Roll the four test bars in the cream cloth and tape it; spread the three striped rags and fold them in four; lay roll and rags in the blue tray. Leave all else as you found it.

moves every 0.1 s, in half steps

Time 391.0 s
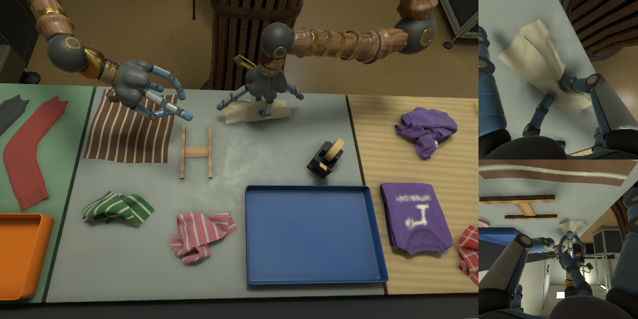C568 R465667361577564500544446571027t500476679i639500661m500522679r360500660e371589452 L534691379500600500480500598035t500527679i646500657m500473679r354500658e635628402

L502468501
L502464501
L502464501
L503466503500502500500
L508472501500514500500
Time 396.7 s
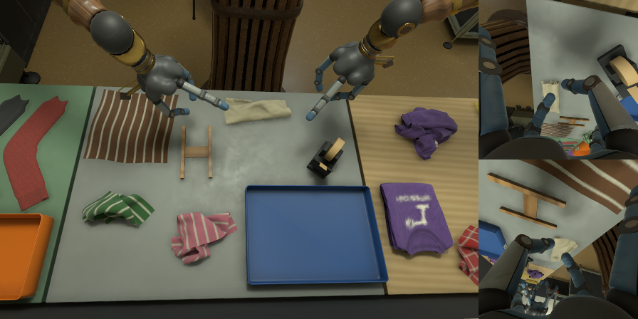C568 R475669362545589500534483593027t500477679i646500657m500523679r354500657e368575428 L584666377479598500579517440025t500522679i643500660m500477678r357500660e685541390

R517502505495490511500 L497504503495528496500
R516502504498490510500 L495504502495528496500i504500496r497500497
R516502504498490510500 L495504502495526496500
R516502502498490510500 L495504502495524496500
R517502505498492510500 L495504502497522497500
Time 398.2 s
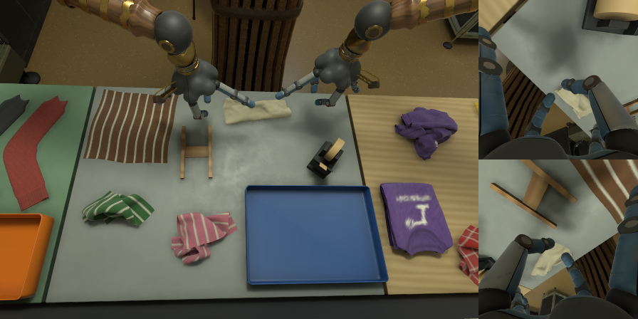C568 R488673364517598502510496599027t500477679i646500657m500523679r354500657e381576397 L578672378489599500519502402026t500522679i643500660m500477678r359500662e668540371

R526506506496488514500e537498446 L485510505495534496500r496500497e477518477
R524508504496488514500e542502446 L484512502495532496500r497500497e464504468
R530514506499492508500 L480518502496520498500
R533518505 L474520500
R539522505 L466524499
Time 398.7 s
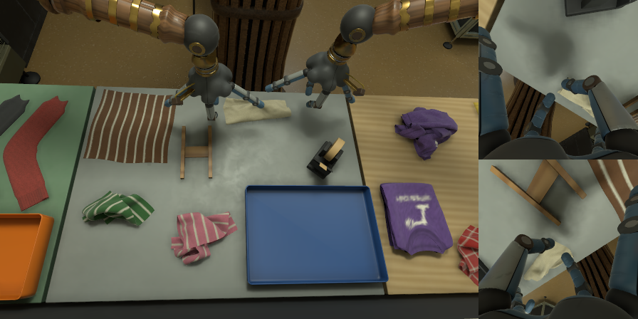C568 R495677365509600502502498600027t500477679i646500657m500523679r354500657e391578385 L572676378491600499497498400026t500522679i643500660m500477678r354500657e661545365

R544526508 L458530498
R544528508 L456532497
R543528507 L458530498
R535522504 L466526499
R526516504 L474518500
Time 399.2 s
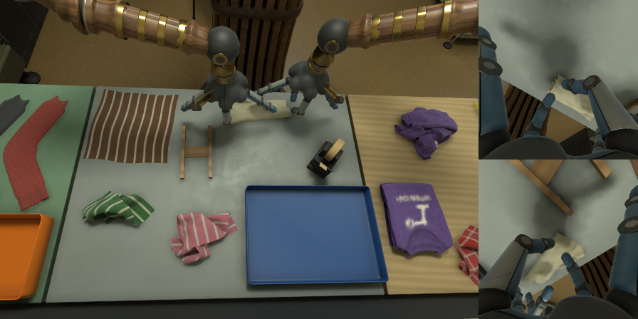C568 R506684366509600502503498600027t500477679i646500657m500523679r354500657e401587379 L561685377492600499497498400026t500522679i643500660m500477678r354500657e651556360

R514508504 L485508500
L495502502
R501498503
hold
R501500503
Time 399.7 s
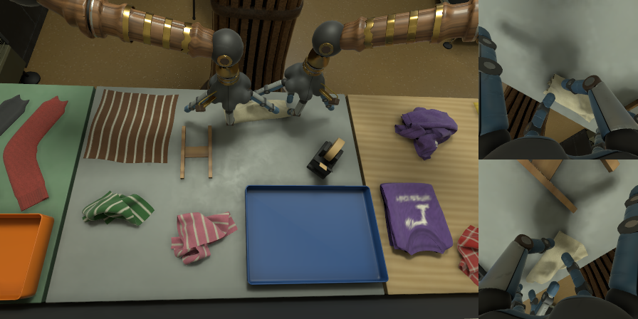C568 R508685366509600501503498600027t500477679i646500657m500523679r354500657e402588379 L559686377491600498498498400026t500522679i643500660m500477678r354500657e650558359

R502506501 L498506499
R504512502 L496512498
R506518502502500501500 L496518500503500499500
R506520502 L496520500
R504520502502500501500 L496520498502500501500
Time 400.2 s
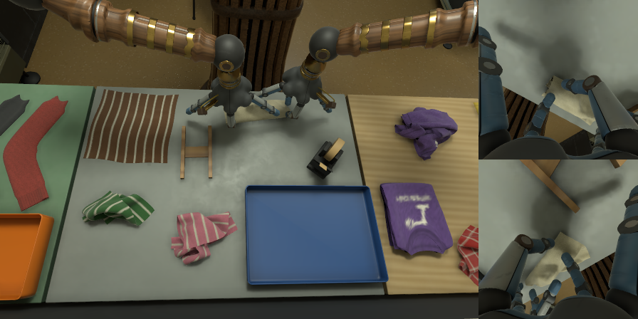C568 R509689366509600503503497600027t500477679i646500657m500523679r354500657e404590379 L558690376492600500497500400026t500522679i643500660m500477678r354500657e648561359

R504520502502500501500 L496520498502500501500
R503518503 L497518501
R503514503 L499514502
R502512501500500500500 L499512502
R500514500 L499512502502500501500
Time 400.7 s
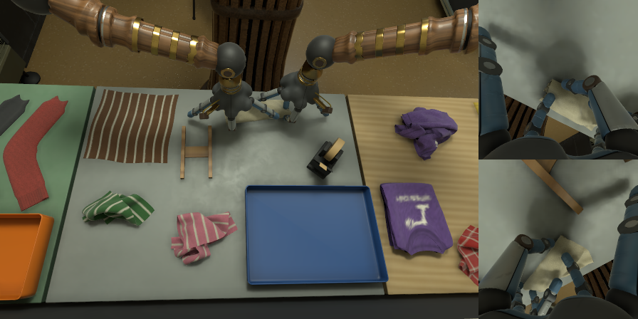C568 R510694366508600504503496600027t500477679i646500657m500523679r354500657e406592379 L558695376492600501497501400026t500522679i643500660m500477678r354500657e647564359

R499512502 L500512500
R501510503502500501500 L500510500
R501508503 L499506502
R500506500 L501504503
R499502502
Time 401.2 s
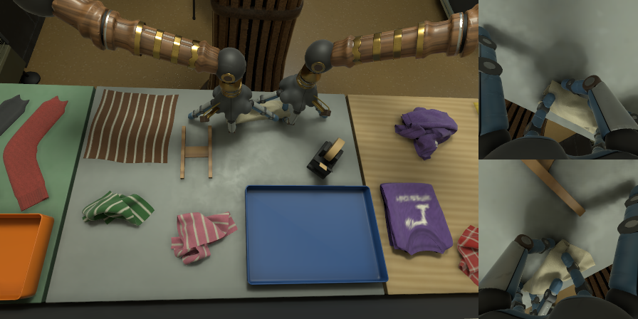C568 R510697366508600505503495600026t500477678i646500657m500523679r354500657e407593378 L558697375491600502497502400025t500522679i643500660m500477678r354500657e646565359

Lm500500501
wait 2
Rt500499501 L500502500m500499501
R499502502 L500504500t500501501
Lm500498501
Rm501501500
Lm501497501
Rt500498501 Lt500502501
Rt500502501m500498500 Lt500498501i503500497m501501501
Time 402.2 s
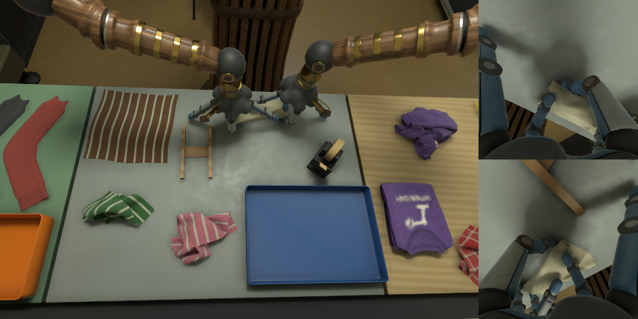C568 R510697366508600504503495600026t500478679i646500657m500523679r354500657e407593379 L558697375491600502497501400024t500521679i643500660m500478678r354500657e646565359

R500502500t500504500m500495500 Lt500496501m500504501
R500504500t500505500 L500504500t500495500
R501504498t500505500m500495500 L501504498t500494500m500505500
R501502498t500504500m500495500 L500504496t500495500m501505500
R500502496t500504500m500495500 L500504494t500495500m501504500
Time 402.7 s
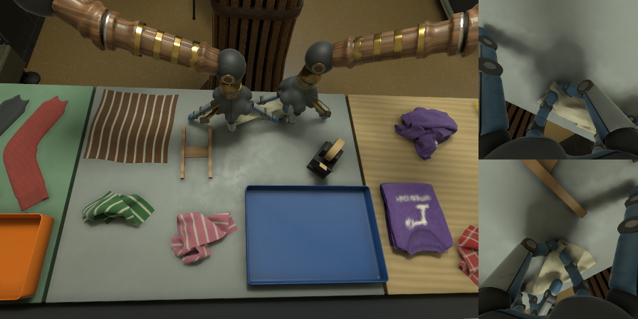C568 R510697365508600505502495600011t500486678i646500657m500516679r354500657e407593378 L558697374491600502497501400007t500513679i643500661m499486678r354500657e646565359

R500502496t500504500m500495500 L502504494t500495500m501504500
R500502496t500504500m501495500 L502504496t500495500m501504500
Rt500504500m501495500 L502504496t500495500m501504500
Rt500504500m501495500 Lt500495500m501502500
Rt500504500m501495500 Lt500495500m501501499
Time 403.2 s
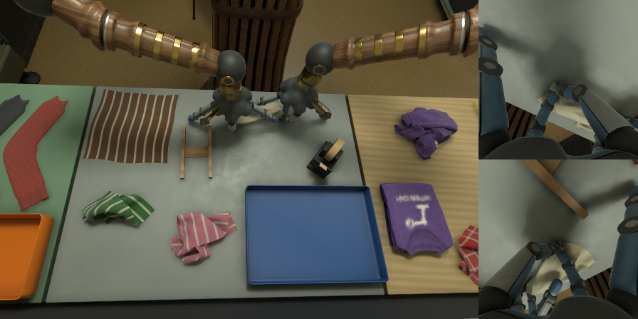C568 R510697364508600505502495600000t500491679i646500657m499510679r354500657e408593378 L558697373491600502497502400000t500507680i643500661m499488680r354500657e646564358

Rt500505500m501500500 Lt500490494i502500498m501515492r504500503
Rt500502499m501497499 Lt500481487i498500501m501529482r507500506
Rt500511493i498500502m501483490r503500502 Lt500475481i494500504m501538473r508500506
Rt500519487i494500505m501470480r506500505 Li493500505r508500506
R500504500t500526482i490500508m501463472r508500506 Li495500503r508500506
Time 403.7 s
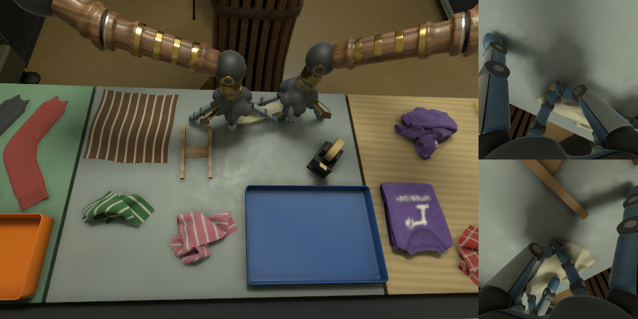C568 R510697364508600505502495600000t500491679i644500659m499510679r357500660e408593378 L558697373491600502497502400000t500507680i632500669m499489679r362500664e646564358

Rr508500506 Li499500501r508500505
Ri492500506m501464473r508500506 Li501500499r508500505
Ri492500506r508500505 Li501500499r508500505
R499500502i492500505r508500505 L502502501r508500505
R499494502498500499500i492500505r508500505e494504508 L502494501498500499500i496500502r508500505
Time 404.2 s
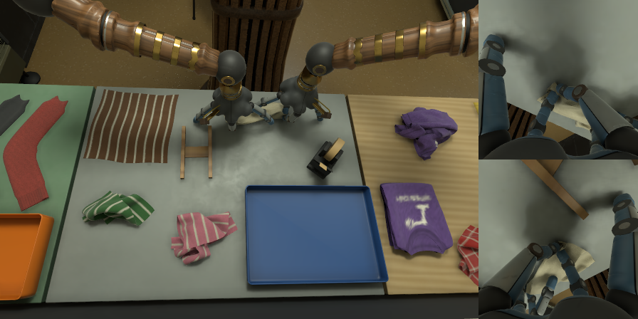C568 R510697364508600505502495600000t500491680i629500670m499509679r370500669e408593378 L558697373491600502497502400000t500507680i629500670m499489679r372500670e646564358

R499486502496500498500i493500504r508500505e492500508 L501488503496500498500i494500503r508500505
R500482504i492500504r508500505 L500484504i494500503r509500505
R500484504r508500504 L500486504498500499500i494500503r508500504
Ri494500503r508500504 Li494500503r506500503
R499498502i494500502 Li494500503
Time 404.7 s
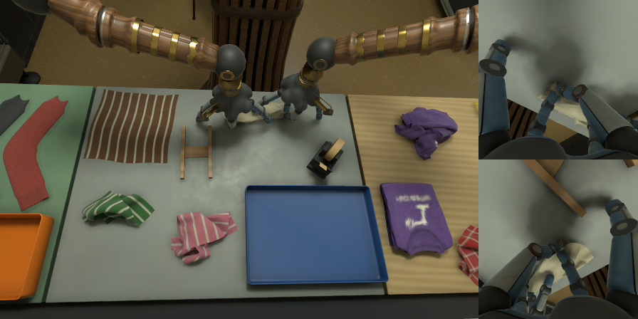C568 R510694364509600503502497600000t500491680i619500676m499509679r382500676e406592379 L558694373491600500497500400000t500507680i620500675m499489679r383500677e647563358

Ri495500502
L499498502i497500501
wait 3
L499500502
hold
L499498502
hold
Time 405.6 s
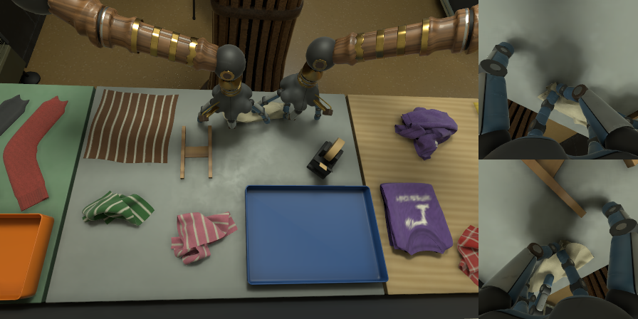C568 R510694364509600503502496600000t500491680i615500677m499509679r384500677e406592379 L558694373492600500497500400000t500507680i616500677m499489679r384500677e646563358

Lt500488491i506500496m501516490r495500496
Lt500492493i508500495m501510494r494500496
Lt500490492i510500494r491500495
Lt500488491i511500494r489500494
Li511500493m501511494r490500494
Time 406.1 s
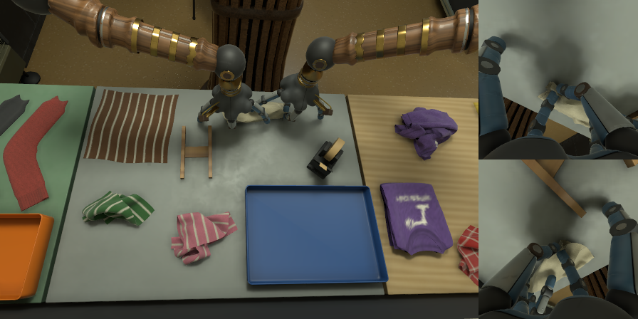C568 R510694364509600503502496600000t500491680i615500677m499509679r384500677e406592379 L558694373492600500497500400000t500508678i628500670m499489679r373500671e646563358

Li509500494r492500494
Li507500494r493500494
Li508500494r492500494
Lr492500494
hold
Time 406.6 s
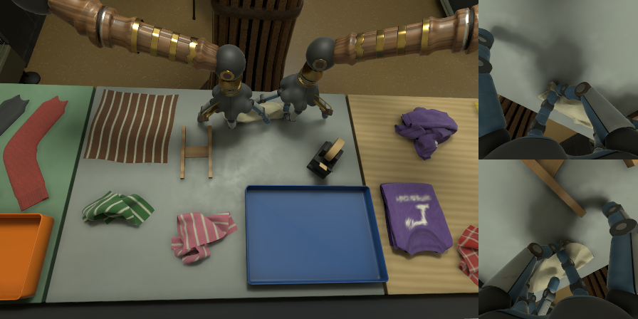C568 R510694364509600503502496600000t500491680i615500677m499509679r384500677e406592379 L558694373492600500497500400000t500508677i639500662m499489679r362500663e646563358

Li501500499
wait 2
Rt500512491i508500495m501494496r493500496
Ri510500495r492500495
Ri510500494r492500495
Ri510500494m501491495r491500494
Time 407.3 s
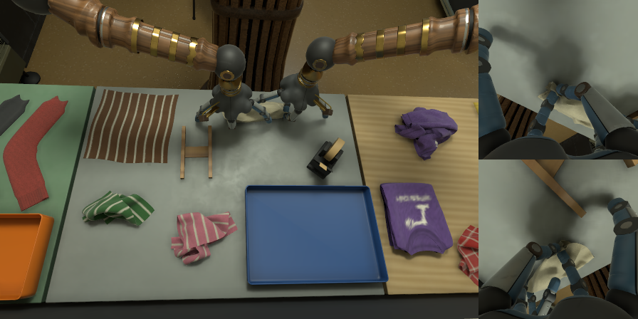C568 R510694364509600503502496600000t500492678i624500672m499511679r377500673e406592379 L558694373492600500497500400000t500508677i640500661m499489679r360500661e646563358

Ri508500494m501490494r490500494
Ri509500494r490500493
Ri509500493r491500493
Ri508500494m501489494r492500494
Rr494500495
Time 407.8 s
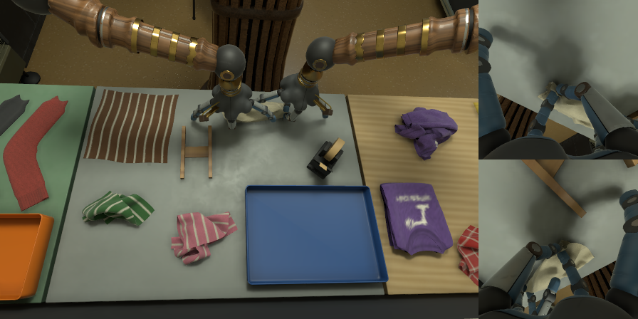C568 R510694364509600503502496600000t500492678i637500663m499511679r363500663e406592379 L558694373492600500497500400000t500508677i640500661m499489679r360500661e646563358

hold
hold
R498494504498500499500i501500499 L500494504
R498490504 L500490506498500499500
R498486506 L500486506
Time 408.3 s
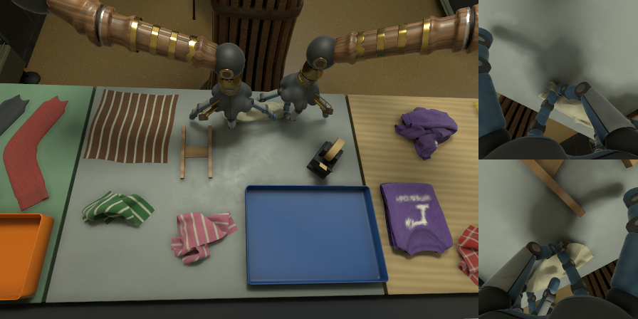C568 R510693365509600503502497600000t500492678i640500661m499511679r360500661e405592379 L558693373492600500497500400000t500508677i640500661m499489679r360500661e646562358

R500484506498500499500 L501484507
R500486506 L501484507498500499500
R500488506 L500488504
hold
hold
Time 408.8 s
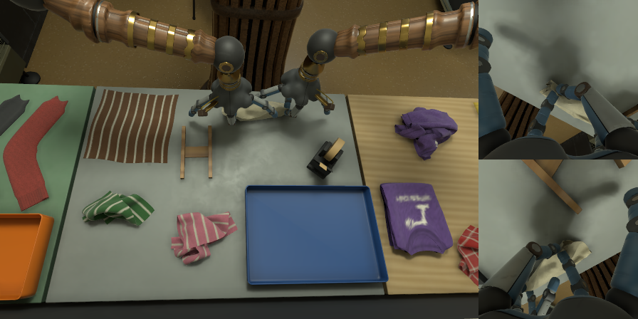C568 R509690366509600502502498600000t500492678i640500661m499511679r360500661e404591379 L558690375492600499497498400000t500508677i640500661m500489679r360500661e647561358

L501498503
hold
hold
R501498503497500501500
hold
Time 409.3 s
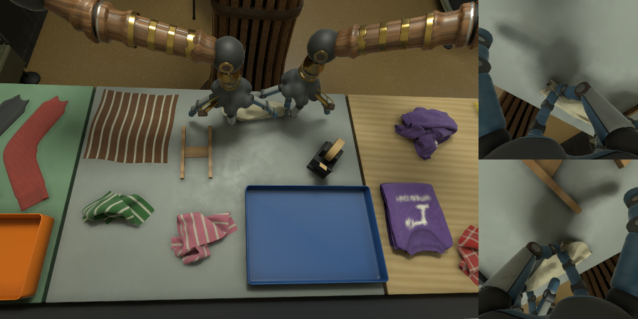C568 R510690365509600501502499600000t500492678i640500661m499511679r360500661e404591379 L558690375492600499497498400000t500508677i640500661m500489679r360500661e647561358

hold
hold
hold
hold
hold
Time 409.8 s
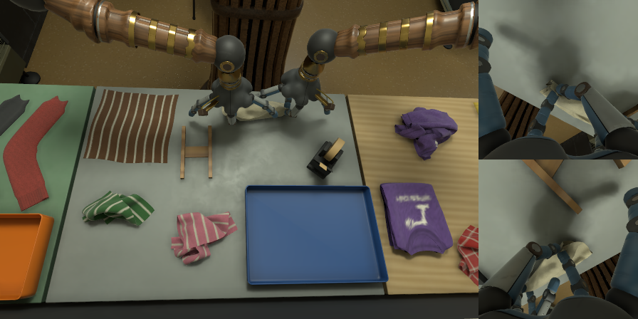C568 R510690366509600501502499600000t500492678i640500661m499511679r360500661e404591379 L558690375492600499497498400000t500508677i640500661m500489679r360500661e647561358

hold
hold
hold
hold
hold
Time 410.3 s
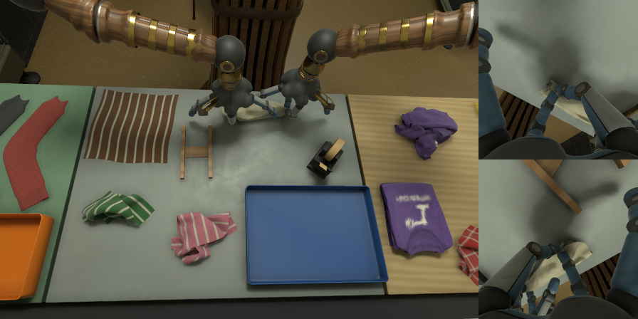C568 R510690366509600501502499600000t500492678i640500661m499511679r360500661e404591379 L558690375492600499497498400000t500508677i640500661m500489679r360500661e647561358

hold
hold
hold
hold
hold
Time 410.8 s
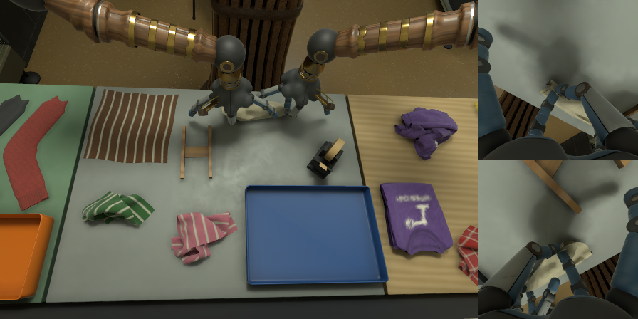C568 R510690366509600501502499600000t500492678i640500661m499511679r360500661e404591379 L558690375492600499497498400000t500508677i640500661m500489679r360500661e647561358

hold
hold
hold
hold
hold
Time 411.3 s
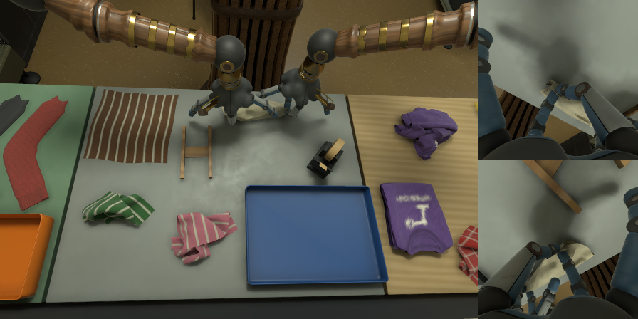C568 R510690366509600501502499600000t500492678i640500661m499511679r360500661e404591379 L558690375492600499497498400000t500508677i640500661m500489679r360500661e647561358

Lm500511493
hold
hold
Lm501512493
Lm501513492
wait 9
R498496504 L498494504
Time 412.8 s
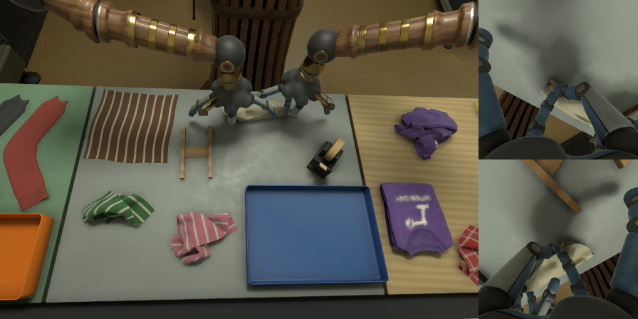C568 R510690366509600501502499600000t500492678i640500661m499511679r360500661e404591379 L558690375492600499497498400000t500507677i640500661m500488678r360500661e647561358

R498490506 L500490504
R500486506 L500486504
R501484507 L500484504
R499482508 L500482504
R499484508 L500482506
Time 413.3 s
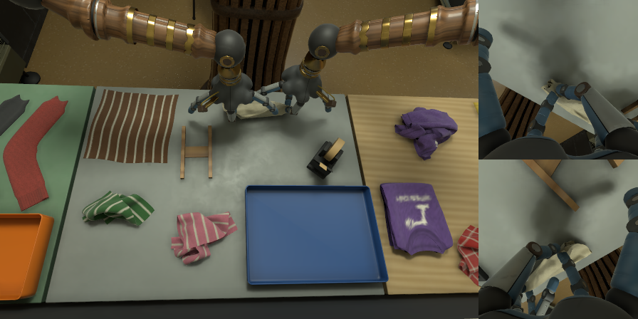C568 R509686367509600501502499600000t500492677i640500661m499511679r360500661e403589379 L558687375492600499498498400000t500507677i640500661m500488678r360500661e647559358

R500486506 L500484506
R500488504 L500488504
hold
hold
hold
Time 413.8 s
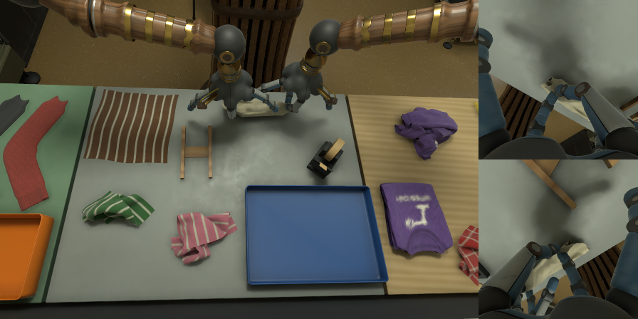C568 R509684367509600501502499600000t500492677i640500661m499511679r360500661e403589379 L557685376492600499497498400000t500507677i640500661m500488678r360500661e648558358

hold
hold
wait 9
R500494504 L501492503
R500490504 L501488503
R498486504 L501486503
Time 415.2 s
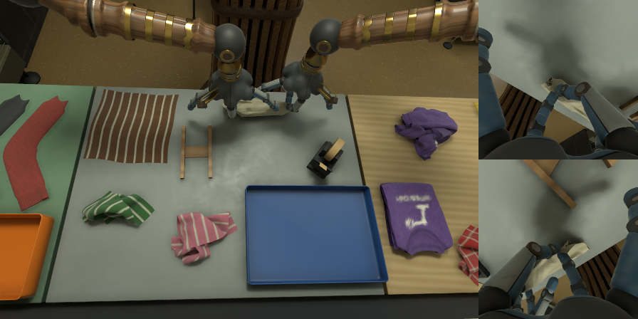C568 R509683368509600501502499600000t500492677i640500661m499511679r360500661e403588379 L558684376492600499497498400000t500507677i640500661m500488678r360500661e648557358

R498486504 L500484504
R501488503 L500486504
R501490503 L501488503
R501492503
L499496502
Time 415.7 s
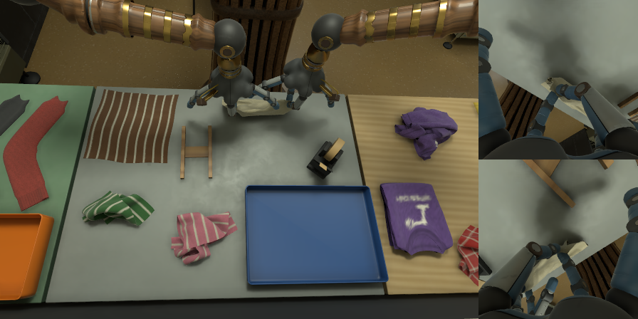C568 R509681368509600501502499600000t500492677i640500661m499511679r360500661e402587378 L558681376492600499497498400000t500507677i640500661m500488678r360500661e648555358

hold
hold
hold
hold
hold
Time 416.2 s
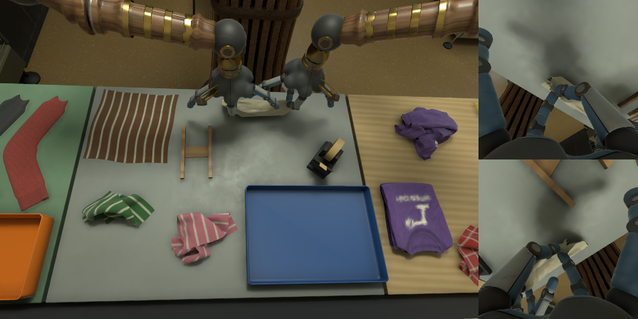C568 R509681368509600501502499600000t500492677i640500661m499511679r360500661e402587378 L558681376492600499497498400000t500507677i640500661m500488678r360500661e648555358

hold
hold
hold
R499496502 L501494503
R499492502 L502490501
R499488502 L502486501
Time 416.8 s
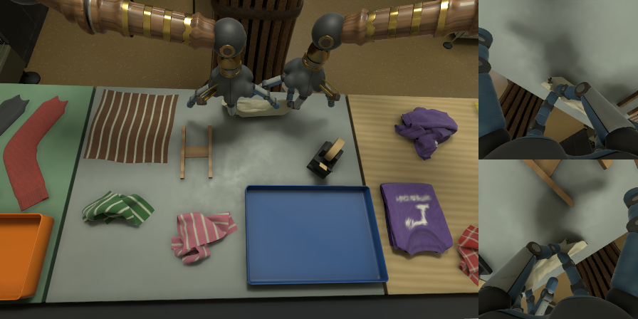C568 R509680368509600501502499600000t500493677i640500661m499511679r360500661e402587378 L558680376492600499498498400000t500507677i640500661m500488678r360500661e648554358

R500486500 L500486500
R498488499 L500488500
R498490499 L502490501
hold
L501496503
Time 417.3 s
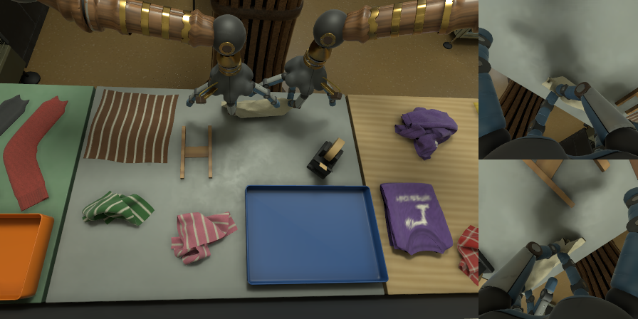C568 R509678367509600501502499600000t500493677i640500661m499511679r360500661e402585378 L558678376492600499498498400000t500507677i640500661m500488678r360500661e649552357

R501498503
hold
hold
hold
hold
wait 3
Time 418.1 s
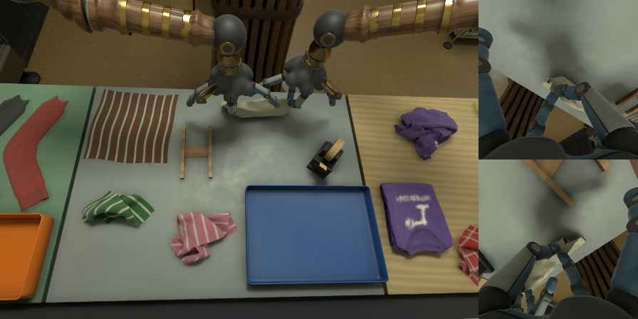C568 R509678368509600501502499600000t500493677i640500661m499511679r360500661e402585378 L558678376492600499498498400000t500507677i640500661m500488678r360500661e649552357

hold
hold
hold
hold
hold
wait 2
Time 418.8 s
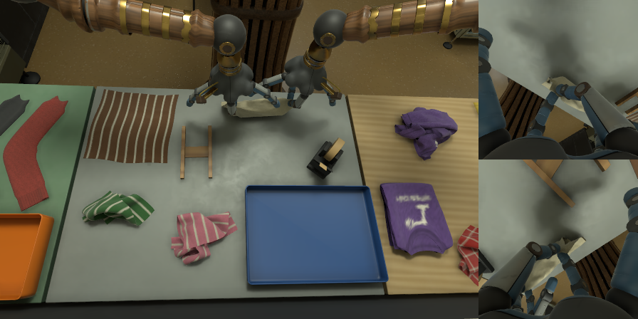C568 R509678368509600501502499600000t500493677i640500661m499511679r360500661e402585378 L558678376492600499498498400000t500507677i640500661m500488678r360500661e649552357

hold
hold
R500494500500502500500 L501492498499502502500
R500490496500504500500 L501488492499504502500
R499486493500504500500 L501486487500504500500
R499486493500506500500 L502486486500504500500
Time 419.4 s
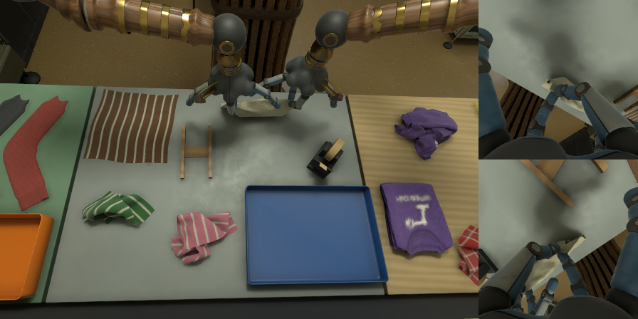C568 R509676366509600501504499600000t500493677i640500661m499511679r360500661e402585378 L558677374492600499495498400000t500507677i640500661m500488678r360500661e649550357

R498486490500506500500 L501484483500506500500
R499486491500504500500 L501484483500506500500
R500486489500504500500 L501484483498506499500
R500486489500506500500 L503486482500504500500
R498486488500506500500 L502486479500504500500
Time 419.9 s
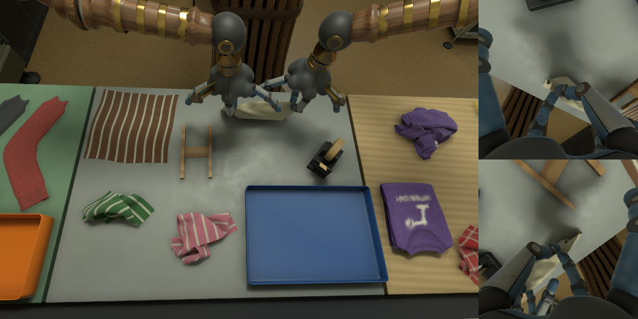C568 R509673363509600501510498599000t500493677i640500661m499511679r360500661e401584377 L558673368492600499490498401000t500507677i640500661m499488678r360500661e648543356

R498486488500506500500 L502486479500506500500
R498486488500506500500 L501486481500506500500
R500488489500504500500 L501486483500504500500
R499490491500502500500 L502488486500504500500
R500492494500502500500 L502492490
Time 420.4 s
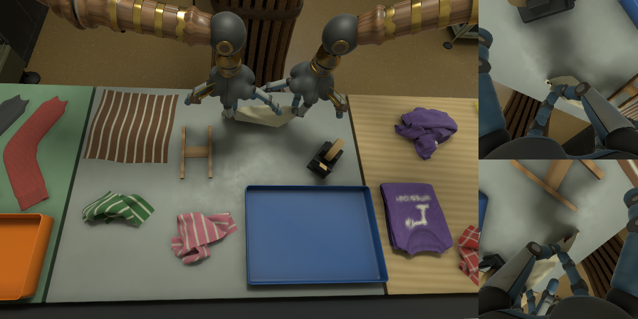C568 R508670360509600501514498599000t500493677i640500661m499512679r360500661e401583377 L558670363492600500486498401000t500507677i640500661m499488678r360500661e647538355

L502496496
hold
hold
hold
hold
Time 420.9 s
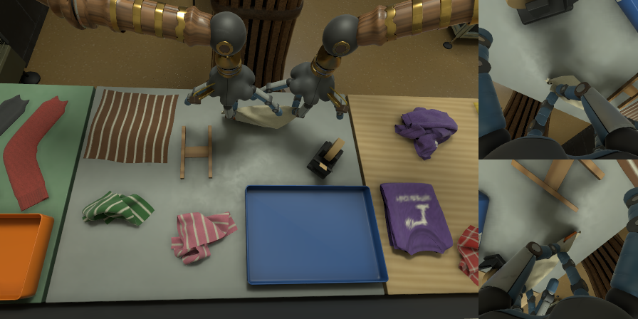C568 R508670359509600501515498599000t500493677i640500661m499511679r360500661e401583377 L558670362492600500485498401000t500507677i640500661m499488678r360500661e647537355

R499498502
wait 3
R500502504 L500502504
R500506506 L501506509500502500500
R501510509500502500500 L499510513
R501512509 L499512513
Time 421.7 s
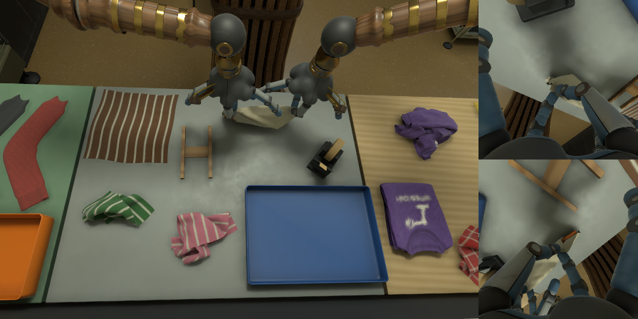C568 R509672360509600501515498599000t500493677i640500661m499512679r360500661e401583377 L558672364492600500485499401000t500507677i640500661m499488678r360500661e646539355

R501514509 L501514513
R501516507497502501500 L501516513500502500500
R501516507 L501516513
R500514506500502500500 L500516511
R498514504 L499514508
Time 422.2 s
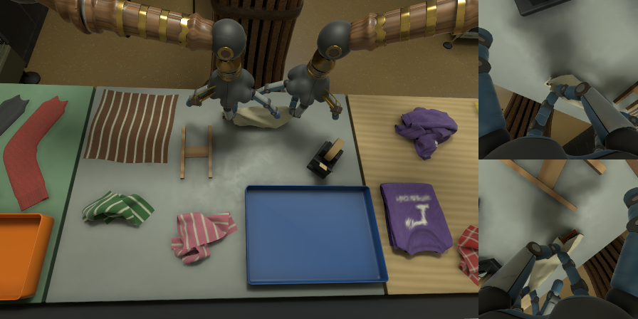C568 R509676361509600500517498599000t500493677i640500661m499512679r360500661e402586378 L558677366492600500484499401000t500507677i640500661m499488678r360500661e646544355

R499514502 L499512508498502499500
R499512502 L501512507
R501512503500502500500 L501512507
R501512503 L500512506
R499514502 L500514504499502502500
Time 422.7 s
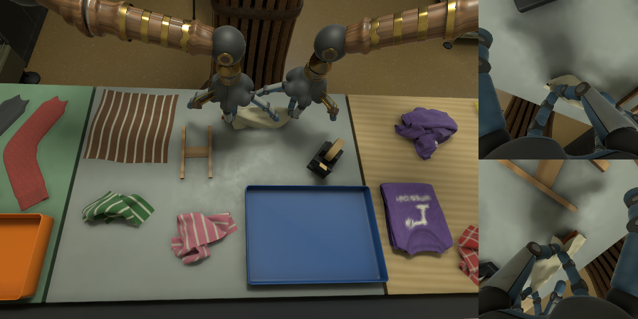C568 R509680361509600500518498598000t500493677i640500661m499512679r360500661e402588379 L558681368492600499483498402000t500507677i640500661m499488678r360500661e645548355

R499514502 L498514504
R500514500500502500500 L499516502
R501516498e504516506 L501518498500502500500e499518502
R500520496 L502520490e504524506
R501520492498502499500 L501522481e512532512
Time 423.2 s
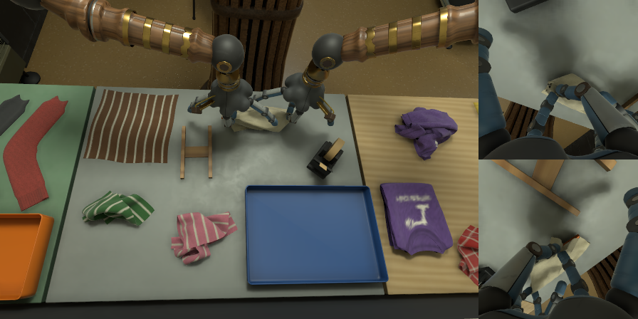C568 R509685360509600500519498598000t500493677i640500661m499512679r360500661e403591380 L558686366492600500481498402000t500507677i640500661m500488678r360500661e646552356

R501520487 L500522474e505530509
R499520487 L500522474500502500500e496516500
R501520487500502500500 L498520478
R500518489 L501518483
R500514494 L502516486
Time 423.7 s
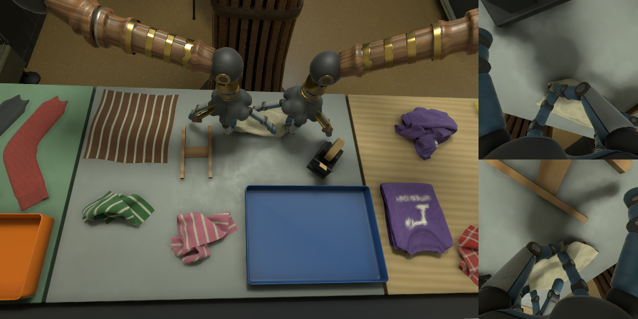C568 R509691356509600500520498598000t500493677i640500661m499512679r360500661e405593381 L558692359492600500480499402000t500507677i640500661m499488678r360500661e645557357

R500512496 L500514489e501514503
R502510496 L500510494e505524509
L501504498e505520509
Le501506503
hold
hold
